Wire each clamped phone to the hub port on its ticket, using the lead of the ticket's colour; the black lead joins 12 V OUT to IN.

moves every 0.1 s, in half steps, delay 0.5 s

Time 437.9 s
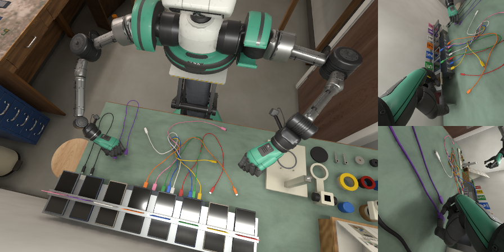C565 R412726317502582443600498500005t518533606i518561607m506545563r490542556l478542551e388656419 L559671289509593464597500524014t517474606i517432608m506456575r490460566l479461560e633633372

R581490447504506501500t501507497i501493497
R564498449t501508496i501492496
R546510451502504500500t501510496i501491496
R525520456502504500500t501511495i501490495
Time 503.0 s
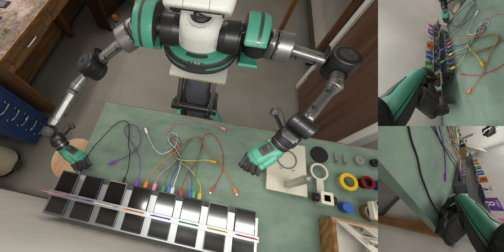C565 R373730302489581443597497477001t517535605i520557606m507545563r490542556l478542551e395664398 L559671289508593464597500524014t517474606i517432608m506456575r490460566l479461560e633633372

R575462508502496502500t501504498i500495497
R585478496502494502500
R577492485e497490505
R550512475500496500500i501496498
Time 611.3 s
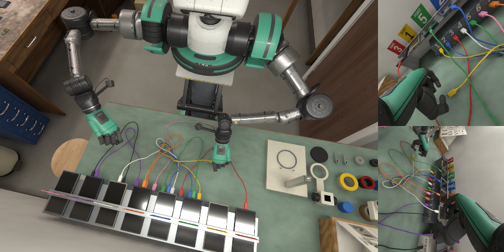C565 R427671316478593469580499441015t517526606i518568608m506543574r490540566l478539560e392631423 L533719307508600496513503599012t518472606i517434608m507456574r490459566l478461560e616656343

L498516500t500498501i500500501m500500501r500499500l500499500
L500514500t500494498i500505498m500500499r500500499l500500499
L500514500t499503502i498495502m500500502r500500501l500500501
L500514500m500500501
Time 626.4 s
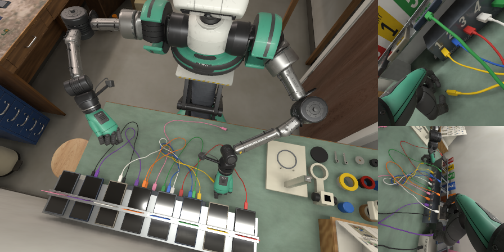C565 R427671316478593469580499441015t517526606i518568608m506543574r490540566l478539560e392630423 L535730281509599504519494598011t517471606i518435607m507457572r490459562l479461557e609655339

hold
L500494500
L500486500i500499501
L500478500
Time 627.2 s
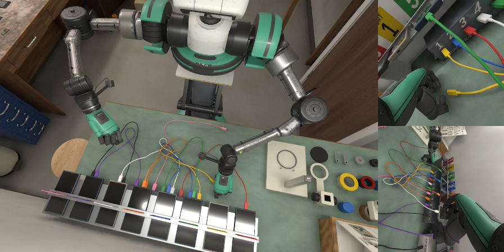C565 R427671316478593469580499441015t517526606i518568608m506543574r490540566l478539560e392630423 L535729281509599504519494598012t517472606i517434608m507456574r490459565l479461560e609655339

L483498518496532501500
L482500520497536503500e513490505
L482500522497538503500e513488503
L483498518497536503500
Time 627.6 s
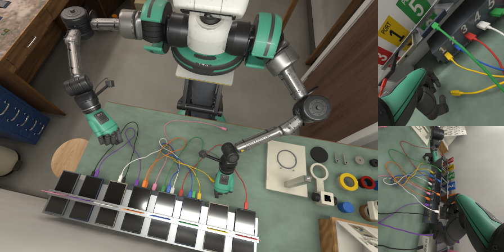C565 R427671316478593469580499441015t517526606i518568608m506543574r490540566l478539560e392630423 L535724281509600503522495597012t517472607i517434607m507456574r490459566l479461560e611653339

L485502518496532501500
L488504511498522500500
L493512508500514502500
L497518505
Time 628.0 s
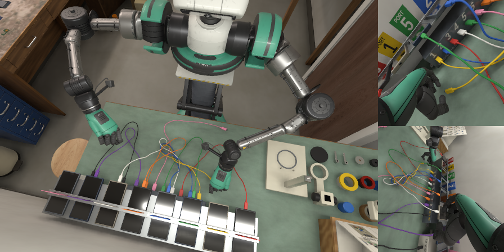C565 R427671316478593469580499441015t517526606i518568608m506543574r490540566l478539560e392630423 L531724285509600498545498589012t517472607i517434607m507456574r490459566l479461560e613652340

L500522502500502500500
L500520500
L500516500
L500508500
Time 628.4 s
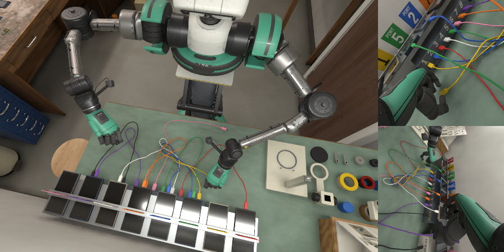C565 R427671316478593469580499441015t517526606i518568608m506543574r490540566l478539560e392631423 L528725288508600495562500578012t517472607i517434607m507456574r490459566l479461560e615651341

L500502500
L500500500
hold
L500500500
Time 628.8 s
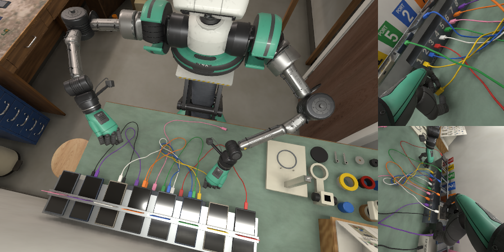C565 R427671316478593469580499441015t517526606i518568608m506543574r490540566l478539560e392631423 L528729288507600495564500577012t517472607i517434607m507456574r490459566l479461560e614653341

hold
Lt500498500i500502501
Lt500495500i500505501
L500500500498498500500
Li501505500
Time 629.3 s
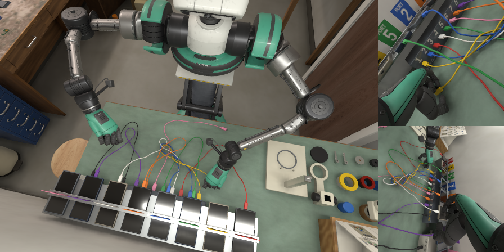C565 R427671316478593469580499441015t517526606i518568608m506543574r490540566l478539560e392631423 L528730288507600495564500577012t517472607i517434607m507456574r490459566l479461560e614653341

L500500502i501506500
Lt500499500
Lt500498500i500505500
Lt500497500i500505500
Lt500496500i500505500
Lt501498498i501503498l500500499
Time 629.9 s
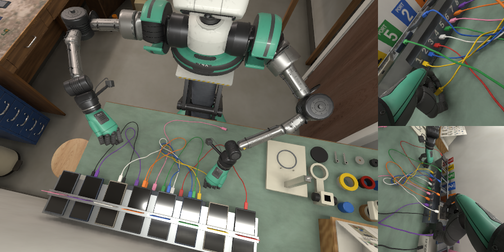C565 R427671316478593469580499441015t517526606i518568608m506543574r490540566l478539560e392631423 L528730288507600494563501577006t517468607i518438608m507456574r490459566l479461560e614654341

Lt501493495i501506495m500500497r500500497l500500497
Lt501489493i502509493
Lt501490494m500500497r500500497
L500494500t501489495i502510496m500500497r500500497l501500498
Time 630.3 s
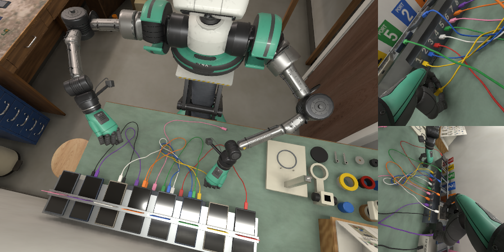C565 R427671316478593469580499441015t517526606i518568608m506543574r490540566l478539560e392631423 L528730288507600494563501577000t517466607i519444608m507456574r490459566l479461560e614654341

L502486500m500500497l501499498
L507474503500498500500m500500497r500500497l501499498
L512462510500490500500t501489494i502509494m500500497r500500497l500500498
L520458518500482500500
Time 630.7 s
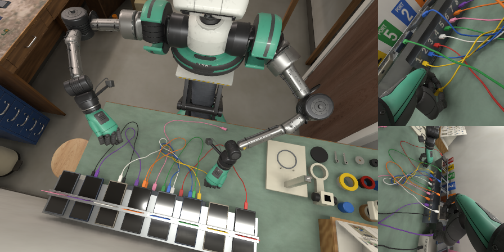C565 R427671316478593469580499441015t517526606i518568608m506543574r490540566l478539560e392631423 L528730288507600494563500578000t518464606i519447606m507456572r490459563l479461557e614654341

L527462529502476500500m500500497r499499497l500500498
L531468536502472500500
L533476540500470500500i502509495m500500497l500499498e527488519
L537482537500468500500
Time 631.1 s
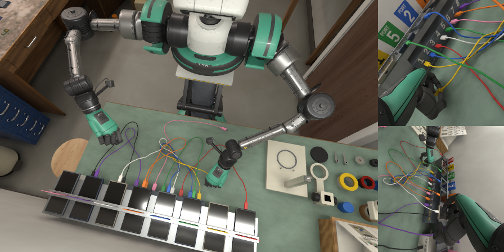C565 R427671316478593469580499441015t517526606i518568608m506543574r490540566l478539560e392631423 L528728288507600494563500578000t518464606i519447607m507456569r490459561l479460555e615653342

L542484534502466500500
L548488530502468500500m500499499r500498499l500499499
L549490526502470500500
L555494525502472500500
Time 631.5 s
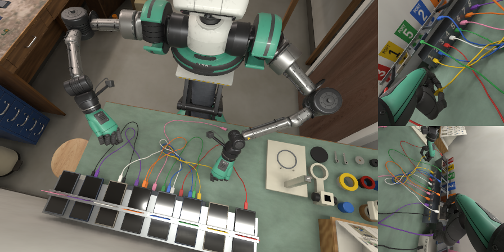C565 R427671316478593469580499441015t517526606i518568608m506543574r490540566l478539560e392631423 L533720293508600495551500586000t517464606i519447607m507456565r490459558l479460553e621650345

L560496522502476500500
L565494516500484500500
L568496512500492498500
L565498508
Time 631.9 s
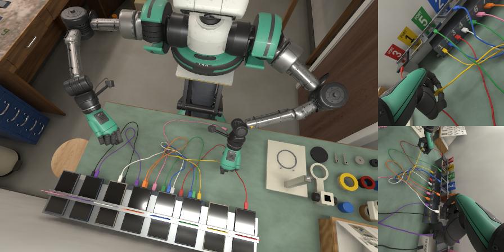C565 R427671316478593469580499441015t517526606i518568608m506543574r490540566l478539560e392631423 L543716302508600498526500597000t517464606i519447607m507456563r490458556l478459551e626649350

L556498504
L545498500
L534500499
L522500499
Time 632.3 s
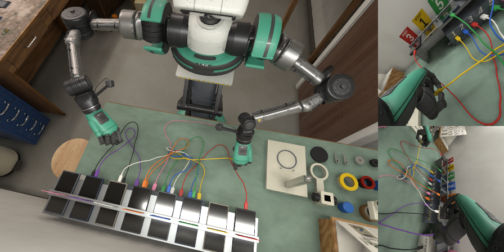C565 R427671316478593469581499441015t517526606i518568608m506543574r490540566l478539560e392631423 L555714307508600499509500600000t517464606i519447607m507455562r490457556l478458551e633646358

hold
hold
hold
hold
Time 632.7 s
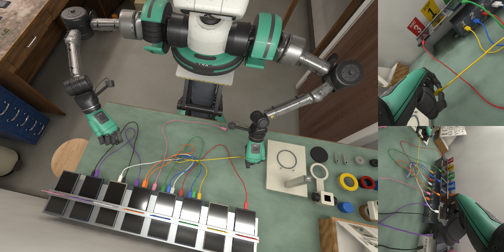C565 R427671316478593469580499441015t517526606i518568608m506543574r490540566l478539560e392631423 L568714308509600499508500600000t517464606i519447607m507455562r490457556l478458551e640641368

hold
L488500501
L473500500
L459500499
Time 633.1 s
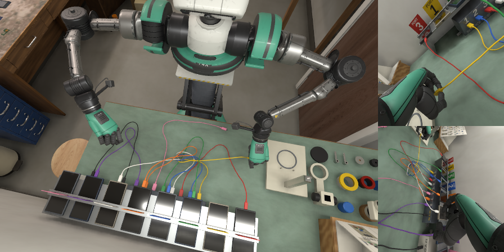C565 R427671316478593469580499441015t517526606i518568608m506543574r490540566l478539560e392631423 L570714308509600500508500600000t517464606i519447607m507455562r490457556l478458551e641640371

L444500498500502502500e469518452
L431502495504508501500e463518443
L426502490506516499500e456518440
L429506483508522498500
L433510474510524498500
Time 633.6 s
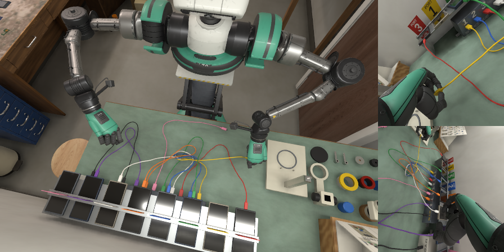C565 R427671316478592469580499441015t517526606i518568608m506543574r490540566l478539560e392631423 L568714308509600500508500600000t517464606i519447607m507455562r490457556l478458551e640642368

L442514462510526498500
L450520452510526498500
L466528448508522498500
L481534449506516499500
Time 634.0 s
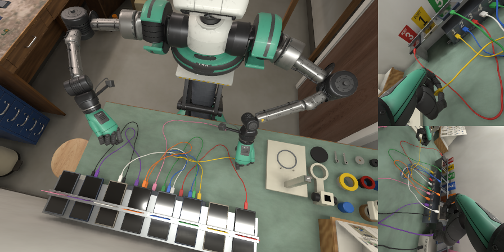C565 R427671316478592469580499441015t517526606i518568608m506543574r490540566l478539560e392631423 L554715306509600502514497599000t517464606i519447607m507455562r490457556l478458551e632646357

L495540460504510499500
L503540475
L503534487
L503524495
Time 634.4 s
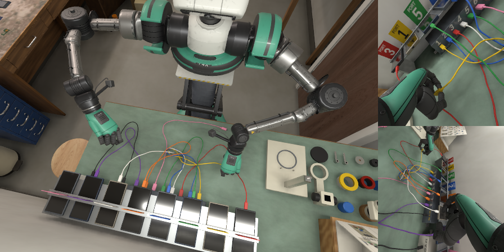C565 R427671316478592469580499441015t517526606i518568608m506543574r490540566l478539560e392631423 L542717300511599507530490595000t517464606i519447607m507455562r490457556l478458551e622649346

L500514500
L500504500
hold
hold
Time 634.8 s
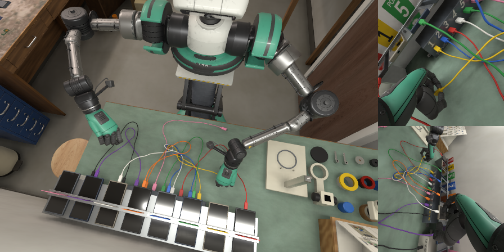C565 R427671316478593469580499441015t517526606i518568608m506543574r490540566l478539560e392631423 L539726290513599510540485591000t517464606i519447607m507455562r490457556l478458551e617652343

L501490504e504490499
L500480510500498500500
L497476521500490500500
L495480532500480500500
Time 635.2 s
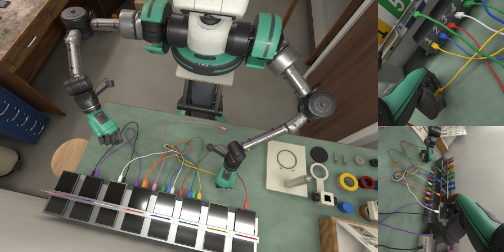C565 R427671316478593469580499441015t517526606i518568608m506543574r490540566l478539560e392631423 L539730289513599510540486591000t517464606i519447607m507455562r490457556l478458551e616653343

L495488540500470500500
L493494543500464500500
L493498544500462500500
L493500544500460498500
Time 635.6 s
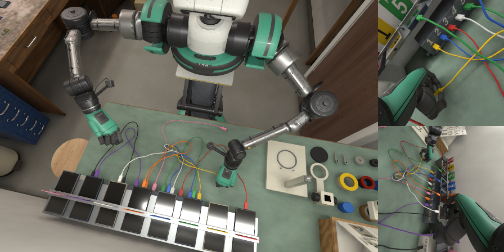C565 R427671316478593469580499441015t517526606i518568608m506543574r490540566l478539560e392631423 L539727291513599510538486591000t517464606i519447607m507455562r490457556l478458551e617652343

L493504544500462498500
L495506540500464500500e480512492
L498512537502472500500
L499514533502480500500t503489494
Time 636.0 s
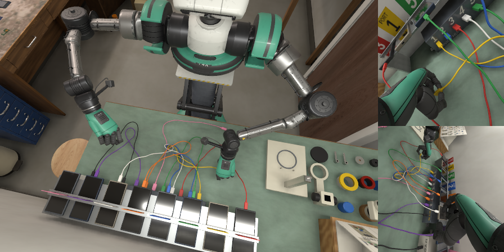C565 R427671316478593469580499441015t517526606i518568608m506543574r490540566l478539560e392631423 L538725298510599512520486597000t517464606i519447607m507455562r490457556l478458551e617653343

L502518526502488500500
L502514518
L500508510
L500502502
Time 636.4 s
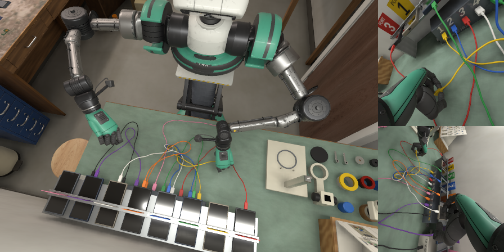C565 R427671316478593469580499441015t517526606i518568608m506543574r490540566l478539560e392631423 L536726308506599514489487598000t517464606i519447607m507455562r490457556l478458551e613657342

hold
hold
L500500498t500491496i501507497
L499500496498502498500t500497499i500502499
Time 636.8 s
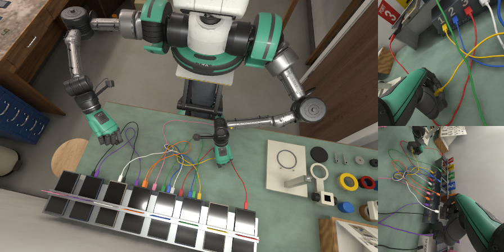C565 R427671316478593469580499441015t517526606i518568608m506543574r490540566l478539560e392630423 L536729314505599515481486597000t519464606i519447607m507455562r490457556l478458551e612659342

L499500494t500501500i500499500
L501500494t501501500
L501498494496500499500t501502499i500499499
L501498494492500500500t500502500i500498499
L500500498487500499500t500506500i499493500m500500502r500501501l500501501
L502500500485500497500t499508500i499489500m500501506r500501502
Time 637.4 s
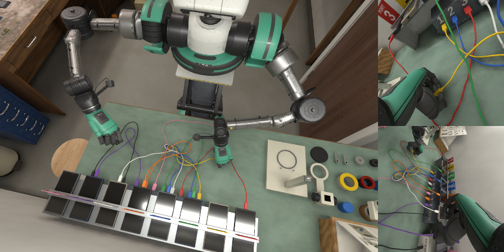C565 R427671316478593469580499441015t517526606i518568608m506543574r490540566l478539560e392630423 L536729313506599515482487597000t518464606i519447608m507455562r490457556l478458551e612659342

L500500502t499505500m500502507r500502506l501502505
Lt499501500i499495500m499501507r500501504l501501504
Lm499500506r500503504l501502504
Lr500501505l500501504
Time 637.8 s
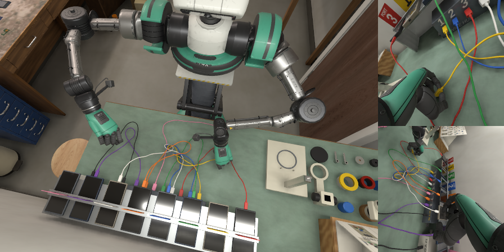C565 R427671316478593469580499441015t517526606i518568608m506543574r490540566l478539560e392630423 L536729312507599511482490598002t519467606i519445607m507455562r490457556l478458551e611660342

Ll500500504
Lm500500501
hold
Lr500500501
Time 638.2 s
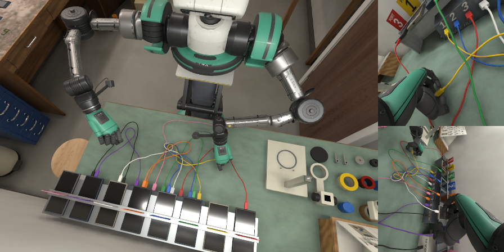C565 R427671316478593469580499441015t517526606i518568608m506543574r490540566l478539560e392630423 L536729311508600505482497598013t518473606i518434607m507457570r490459560l478460555e611660342

Lt500497500i500502500
Lt500495500i501504500
L500498502i501505500
Li501505500
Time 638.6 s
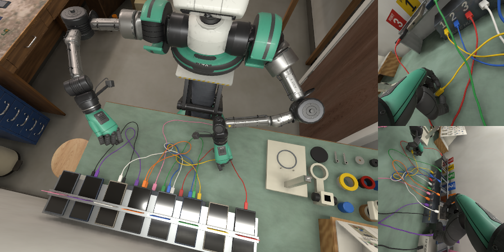C565 R427671316478593469580499441015t517526606i518568608m506543574r490540566l478539560e392630423 L536730311508600505482497598012t518472606i517434607m506457573r490460565l478461559e611660342

Li500505500
Lt500499500i500505500
Lt500498500i500505500
Lt500497500i501505500
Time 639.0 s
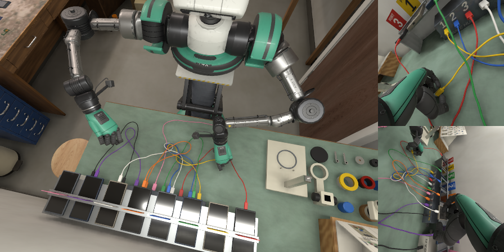C565 R427671316478593469580499441015t517526606i518568608m506543574r490540566l478539560e392630423 L536730311508600505482497598009t518470606i518435607m506457574r490460566l478461559e611660342

Lt500497500i501505500
Lt500497500i501505500
Lt500497498i500503498r500500499
Lt501493495i501506495m500500497r500500497l501500498
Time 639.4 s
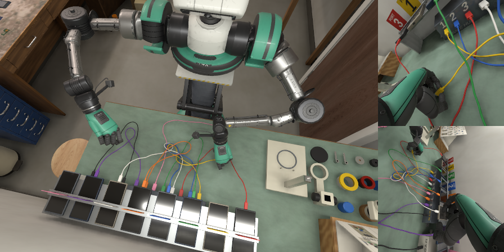C565 R427671316478593469580499441015t517526606i518568608m506543574r490540566l478539560e392630423 L536729312508600505482497598003t518467606i518441608m506457574r490460566l478461559e611660342

R502500500t500502500i499498500 L500498500t501489493i502509493
R510502500t500505499i500495499m500500499r500500499l501500499 L502490500m500500497r500500497l501500497
R523506501502502498500t500501500i500498500m500500501r500501500l501500500 L508478500t501489495i501510495m500500497r500500497
R539508500503504493500t501505498i501495498m500500499r500500499l500500499 L517466502m500500497r500500497l501500498
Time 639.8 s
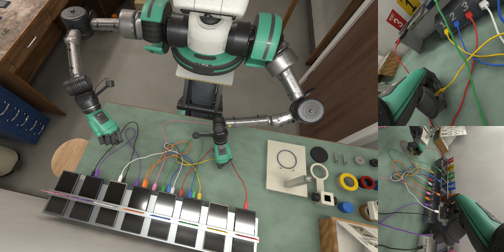C565 R427671316478593469580499441015t517526606i518568608m506543574r490540566l478539560e392630423 L536729312508600505482497598000t518465607i519445608m506457574r490460566l478461559e611660342

R553512499504506491500t500499501i500501501m500500501r500500501l500500501 L526460505m500500497r500500497l500500498
R569516497507510486500 L534464507509500502500i498510494m500500497r500500497l500500498
R582520498508512482500t500497501 L541470509515500505500e546464521
R592522498509514477500i500501500 L541478511520502508500t503490495m500500497r500499498l500499498
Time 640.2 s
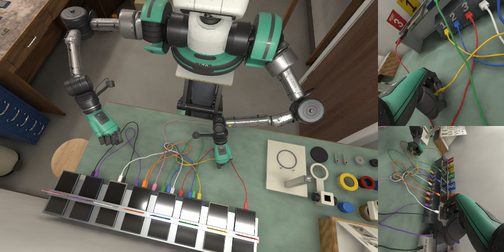C565 R428671316478593469580499441012t517528606i517566608m506543574r490540566l478539559e392630423 L536729312508600505482497598000t518463605i521446607m506457571r490460563l479461557e611660342

R598524497508516474500 L541484511523502509500
R600526496510520471500e506492452 L541486509525502511500
R598526499510520469500e508490451 L541488509525502511500m500499498r500499498l500499498
R596524499509520467500e512498450 L543490509523502513500
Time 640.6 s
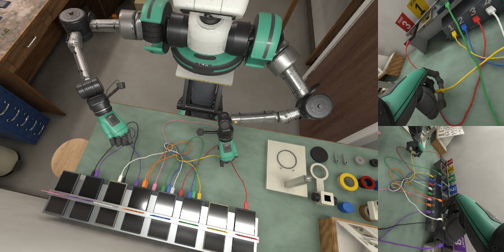C565 R439674316483595474577496437010t517529606i518565608m506543574r490540566l479539560e392630418 L542721313507599507482494598000t517463605i523447608m506457567r490460560l479460554e617656345

R596524499509522465500 L543494509523502513500
R596522499506522464500 L544492507523502513500t503490495i500511493m500499500r499498499
R596526499504522464500 L545496509521502512500
R594524498505522466500 L543494507517502511500
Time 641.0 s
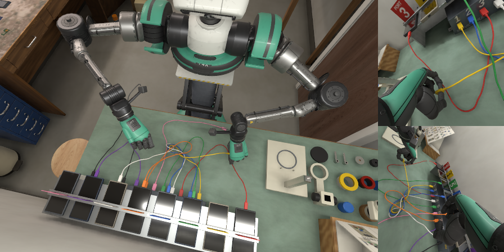C565 R460680316498598482567488427012t518528606i518566608m506543575r490540566l479539560e393629409 L550717316501597523485477596000t517463606i522447608m506457564r490459558l479459553e627649352

R596524497503520467500 L538496506512500510500i502510494
R598526497500520465500 L532498505508500507500
R598526499501520467500e538582451 L525498503
R594526498499520469500e547586455 L513498501
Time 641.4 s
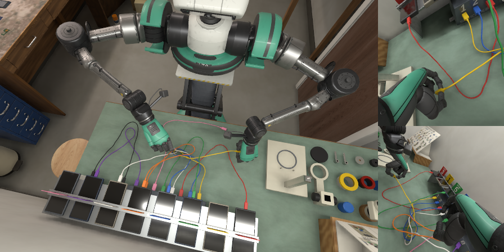C565 R482685317520597488551479417012t518528606i518566608m506543575r490540566l479539560e396630397 L559715319492591539489460591000t518463606i521447608m506455563r490458556l478459551e635644361

R589526497498518472500e553588462 L504498501
R579528497499516478500
R569532499498512482500
R553534499497508486500
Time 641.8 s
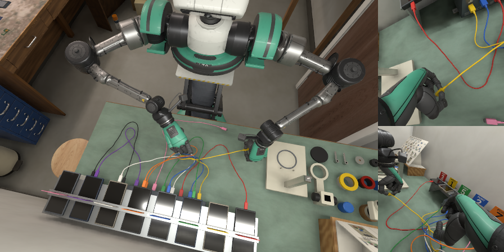C565 R504691316541590486532472410012t518528606i518566608m506543575r490540566l479539560e402642386 L567714320485587548493451587000t519463606i519447608m506455563r490457556l478459551e640640368

R539536500498506492500
R522532499499504496500 L500500500
R510526500
R502514500
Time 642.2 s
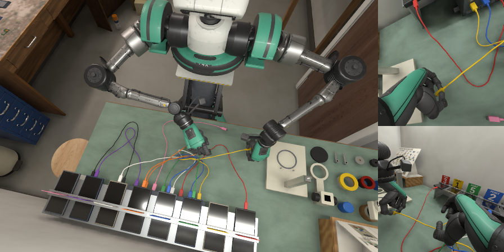C565 R522695316555581481516467407012t518528606i518566608m506543575r490540566l479539560e413659377 L569714321485587548493451587000t519463606i520447608m506455563r490457556l478459551e641640369

R500504500
hold
hold
R506510490502492500500
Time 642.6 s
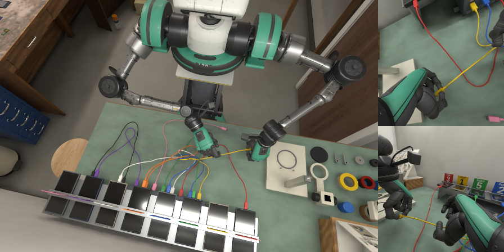C565 R533703316561576477508466406012t518528606i518566608m506543575r490540566l479539560e421671377 L569714320485587548493451587000t519463606i520447608m506455563r490457556l478459551e641640369

R510524481502484500500e505486485
R510536481500484500500e508494488 Lt501490495i502511493
R505544487500490500500e510508498
R503540495500494500500e509516504
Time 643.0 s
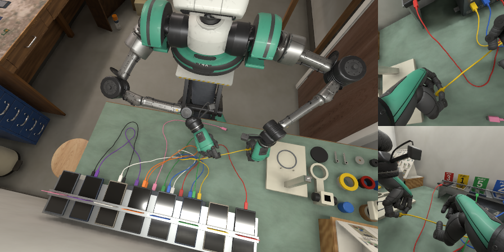C565 R533705316561576477508465406012t518528606i518566608m506543575r490540566l479539560e421672377 L569714320485587548493451587000t519463606i520447608m506455563r490457556l478459551e641640369

R500530500e506514507
R500516500
hold
hold
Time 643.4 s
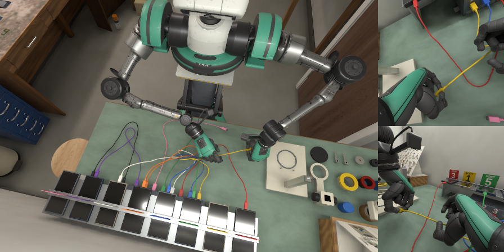C565 R535711313563576483516466407012t518528606i518566608m506543575r490540566l479539560e423671375 L569714320485587548493451587000t519463606i519447608m506455563r490457556l478459551e641640369

hold
hold
hold
R500498500
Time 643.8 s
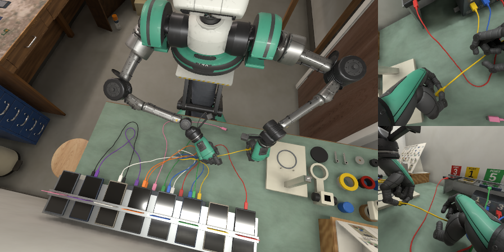C565 R536717313563576485518466408012t518528606i518566608m506543575r490540566l479539560e424673376 L569714320485587548493451587000t519463606i519447608m506455563r490457556l478459551e641640369

hold
R500498500
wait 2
R500500500498504511500t500503500i500497500
R500500500495510522500t500505500i500495500
R502498502494512528500i500495500
R502498502494510530500i501495500
R500500502497508523500t500502500i501495500e519486475
R500500502499506515500i501495500
